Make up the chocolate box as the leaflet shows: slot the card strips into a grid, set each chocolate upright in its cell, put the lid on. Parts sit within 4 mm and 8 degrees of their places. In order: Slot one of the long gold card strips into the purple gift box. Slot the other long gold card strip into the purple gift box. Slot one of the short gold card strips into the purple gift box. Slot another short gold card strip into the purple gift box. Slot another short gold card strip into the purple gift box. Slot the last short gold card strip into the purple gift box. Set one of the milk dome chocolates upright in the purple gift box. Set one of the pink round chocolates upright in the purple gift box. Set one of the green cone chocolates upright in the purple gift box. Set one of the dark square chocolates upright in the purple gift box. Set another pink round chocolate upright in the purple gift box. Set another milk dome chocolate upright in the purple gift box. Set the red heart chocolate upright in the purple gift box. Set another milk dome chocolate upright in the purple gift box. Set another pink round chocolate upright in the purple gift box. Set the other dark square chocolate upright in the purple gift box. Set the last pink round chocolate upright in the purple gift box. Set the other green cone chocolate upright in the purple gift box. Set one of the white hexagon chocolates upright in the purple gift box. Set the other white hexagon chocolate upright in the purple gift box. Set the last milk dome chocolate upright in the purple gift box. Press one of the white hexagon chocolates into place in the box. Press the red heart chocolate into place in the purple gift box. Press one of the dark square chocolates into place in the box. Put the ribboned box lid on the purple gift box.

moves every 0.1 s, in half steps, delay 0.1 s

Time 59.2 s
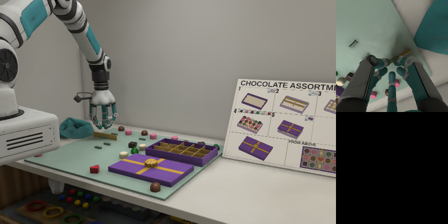C513 R430583573500600500552500586024t500480646i519494647m512516646r488517647l481494647e415463489

R501508498
R501520498
R501534496
R499536496t500502501i497501500m498497500r502497500l504501500
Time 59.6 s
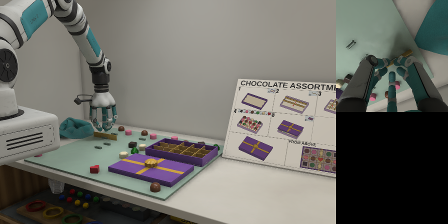C513 R430587573500600500552500586024t500480646i519494647m512516646r488517647l481494647e415465491

R499528498t500504501i495501500m497496500r503496500l506502500
R499512498t500505500i495501500r503496500
R501504496t500506500i495501500m497496500r503495500l506502500
Rt500506500i495502500m497496500r503495500l506502500
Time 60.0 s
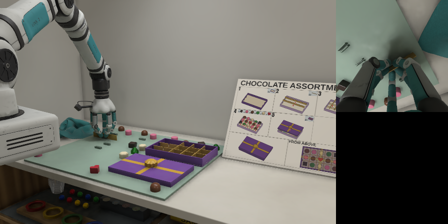C513 R430591573500600500552500586014t500485647i514495647m509512647r491513647l487496647e416467492

Rt500505500i495502500m497496500r502497500l506502499
Rt500506499i494502499m500500499r500500499l508503501
R499498498t500507499i492503500l508503501
Rt500507499i491503501
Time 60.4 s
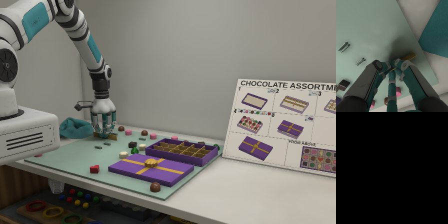C513 R430591573500600500552500586011t500489648i511497649m508513647r492513647l491497651e416467492

Rt500504497i492503498m497495498r503495498l508502495
Rt500505496i493502493m496493497r504493497l510503494
Rm496493497
hold
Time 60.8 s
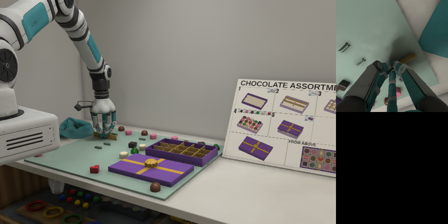C513 R430591573500600500552500586009t500490648i509497649m508512647r493512647l492498650e416467492

hold
R499490498t500504497l508503495
R501478498i494502496
R503458495500502500500
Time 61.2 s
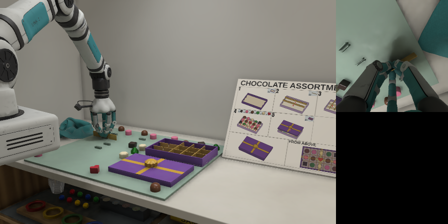C513 R430589573500600500552500586009t500490647i510497648m508511647r493511647l492498650e416466492

R509448489500504500500l508504495
R529458478500512500500t500504498
R550478464500524500500
R571492448500540500500l507504496
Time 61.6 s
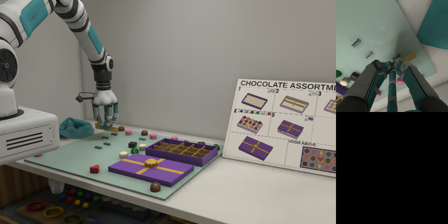C513 R434582570500600500557500582009t500490647i510497647m508511647r493511647l492498650e416461489

R581494441500552500500i495503497
R588496435500564500500t500503498
R588498435500572500500
R588498435500576500500
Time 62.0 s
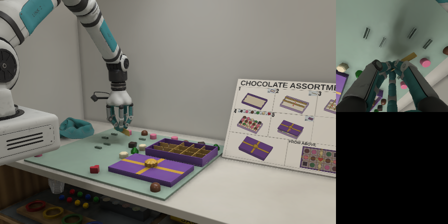C513 R454581557500600500589500546009t500489647i510497648m508511647r493511647l491498650e426455481

R588498436499576498500t500503498l507505496
R590498436499576498500
R588498435500574500500
R588498435500570500500t500503498
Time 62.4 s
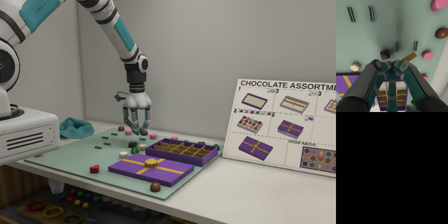C513 R474581544500600501600500491009t500489646i510497647m508511647r493511647l491498650e435453475

R588498435500564500500l506505496
R581498441499552498500
R569500448498538499500
R546502465498522501500t500503498
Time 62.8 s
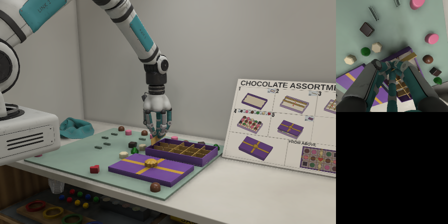C513 R491582532500600500588500453009t500489646i510497647m508511647r493511647l491498649e443453470

R524502481500510500500
R508500492i496504497
hold
hold
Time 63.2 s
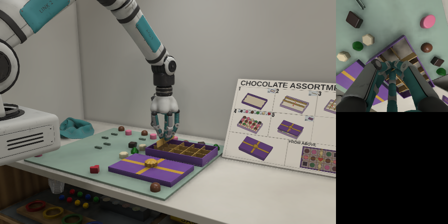C513 R494582529500600500586500449009t500489646i510497647m508511647r493511647l491498649e445453469

hold
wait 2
R501498498500502500500
hold
hold
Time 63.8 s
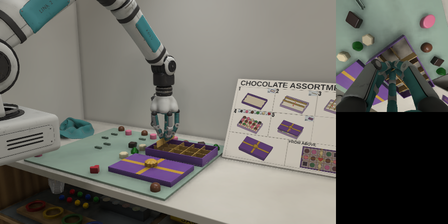C513 R494582529500600500586500449009t500489646i510497647m508511647r493511647l491498649e445454469

hold
Rt500502498l505506497
hold
hold
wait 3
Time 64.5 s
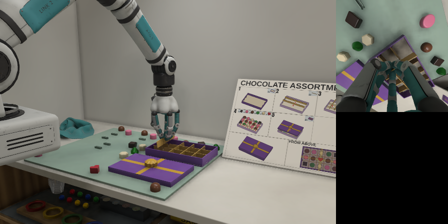C513 R494582529500600500586500449009t500489645i510497647m508511647r493511647l492498650e445454469

hold
hold
hold
Rl506505496
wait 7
R497500497
R497504497
R498508499
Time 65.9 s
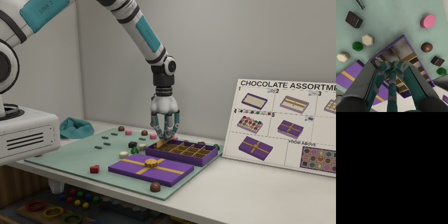C513 R494582529500600500586500449009t500489645i510497647m508511647r493511647l492498649e445454469

R499514498
R501516498
R501516498
R499510498
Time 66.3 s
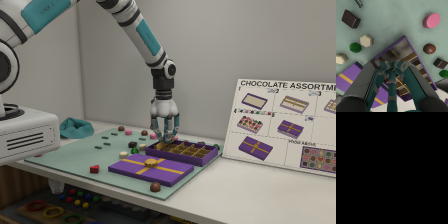C513 R494586529500600500586500449009t500489645i510497647m508511647r493511647l492498649e446456470

R499506496
hold
hold
Rt500500499i499503498m498497498r501497498l501504498
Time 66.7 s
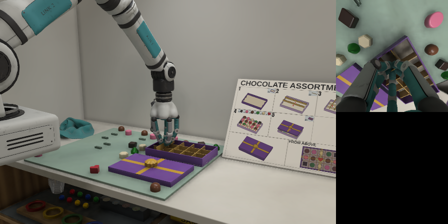C513 R494587529500600500586500449009t500489645i510497647m508511647r493511647l492498649e446456470

Rt500494500i505501499m501501499r498500499l494502498
R499496498t500491501i509499500m503503500r496503500l487500500
R499494498t500492501i509499500m503503500l488500498
R499490498i508499501m503502500r497502500l491498499
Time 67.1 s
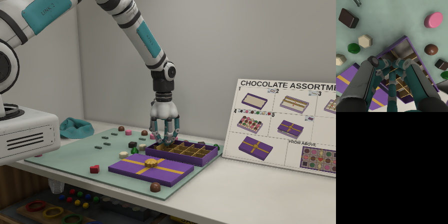C513 R494587529500600500586500449020t500480646i516496647m510514647r490514647l483497648e446456470

R499488498t500499500i503499500r498501500l496498498
Rt500501500i500499500r499500500l500498500
Rl502499500
R501498498i498500500
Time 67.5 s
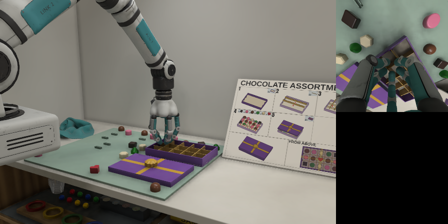C513 R494585529500600500586500449022t500480646i519495647m511515646r489515647l480495647e446455470

Rt500501500m499500500r501500500l502500500
R499496498i499500500
R497488505500496500500
R492480517500492500500t500497501i503498500m502502500r498502500l498499500
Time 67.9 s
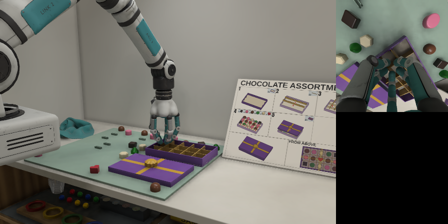C513 R494585530500600500586500449021t500481646i518495647m511515647r489515647l482495647e446455470

R481480545502482499500t500494501i506497500m504505500r496505500l495497500
R472486572500472500500t500493501i507497500m505507500r495507500l493497500
R465494592500466500500t500495500
R461498600500462500500i503499500
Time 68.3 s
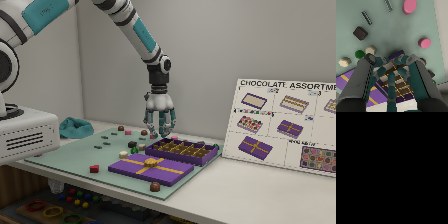C513 R488582544500600500594500466035t500474647i524492647m515521646r485521647l476493647e442459476

R459498602500462500500l498499500
R459498602502462499500
R459498602502460499500
R459498602502460499500
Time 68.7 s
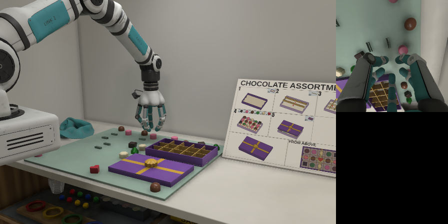C513 R479582567501600500600499495038t500473647i525492647m516522646r484522647l474492647e438471486

R464498597501464502500
R469498583501468502500
R478500556502478499500
R487500528502488499500
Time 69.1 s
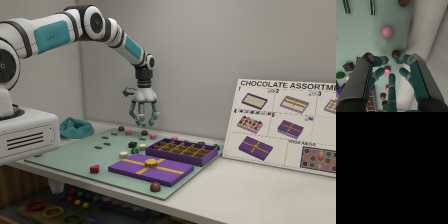C513 R472582585500600499598500518038t500473647i525492647m516522647r484522647l474492647e435488495

hold
R500498500
hold
hold
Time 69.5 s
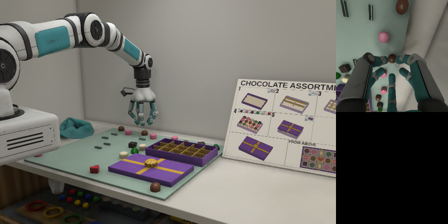C513 R471582586500600500598500520038t500473647i525492647m516522647r484522647l474492647e434490496

R501498496502488499500
R501498496502478499500
R501498498500474500500
R499496498500472500500
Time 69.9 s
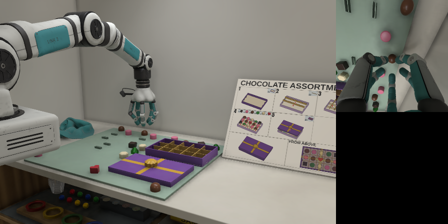C513 R472583586500600500595500532038t500473647i525492647m516522647r484522647l474492647e434490495

R499498498500470500500
R499498498500472500500
R501498498500472500500
R501496496500472500500
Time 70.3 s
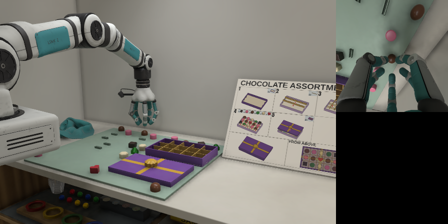C513 R472583586500600500586500552038t500473647i525492647m516522647r484522647l474492647e434490496

R499496496500472500500
R499498498502472499500
R499498498500472500500
R501498498500472500500
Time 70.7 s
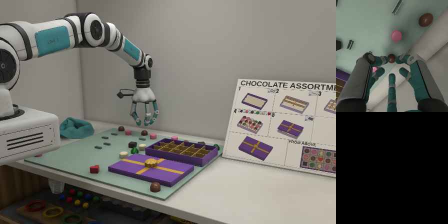C513 R472583587501600500575499566038t500473647i525492647m516522647r484522647l474492647e434490496

R501502498500472500500
R501506496501474502500
R499520496501484502500
R499530496
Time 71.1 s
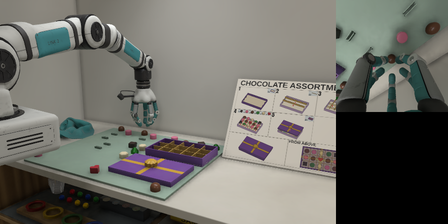C513 R472584587500600500560500580038t500473647i525492647m516522647r484522647l474492647e435491496

R499536498
R499534498t500502500i498501500m499499500r501498500l502500500
R499526496t500505500i495502500m497496500r503496500l505501500
R501512496t500505500r503496500
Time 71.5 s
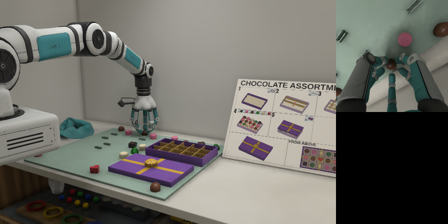C513 R472592587500600500560500580036t500474647i524492647m515522647r485521647l475492647e435496497

R501502496t500505500i495501500m497496500r503495500l505502500
Rt500505500i495501500m497496500r503495500l505502500
Rt500505500i495501500m497496500r503495500l505502500
Rt500500499i497501500m497496500r501499500l505502500
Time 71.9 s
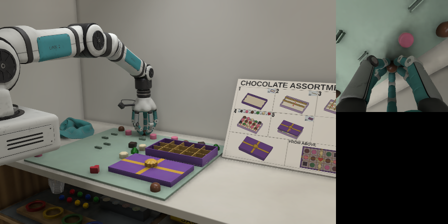C513 R472593587500600500560500580024t500480647i519494647m512517647r488516648l481494647e435497497

Rt500503498i496501498m498497498r503496497l503501498
Rt500506497i492503495m496494496r506492495l508503495
Rt500509496i488504493m494491493r508489493l512504493
hold
hold
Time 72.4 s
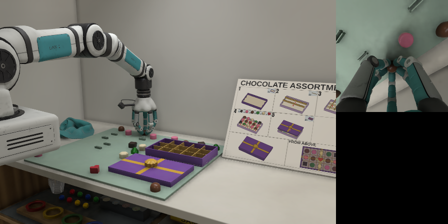C513 R472593587500600500560500580021t500482646i518494647m511515646r489515647l482494647e435497497

R499488498m494492495
R499476496
R500456494
R505444488
